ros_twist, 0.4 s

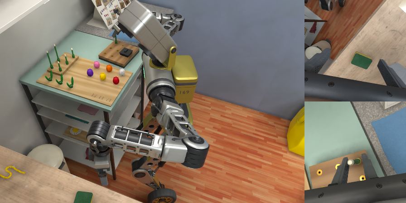R 245 -581 102, 41 -32 -86, -62 -79 0, 30. L 291 431 210, 0 0 -100, 0 100 0, 110. Base. Camera 211 889 1056, -11 -67 -74, -99 11 5

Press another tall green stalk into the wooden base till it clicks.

right_twist: {linear: {x: -0.014, y: 0.010, z: 0.032}, angular: {x: 0.00, y: 0.00, z: 0.00}}
right_gripper: {position: 0.030}
left_twist: {linear: {x: 0.000, y: 0.000, z: 0.000}, angular: {x: 0.00, y: 0.00, z: 0.00}}
left_gripper: {position: 0.110}
cmd_vel: {linear: {x: 0.000, y: 0.000}, angular: {z: 0.000}}
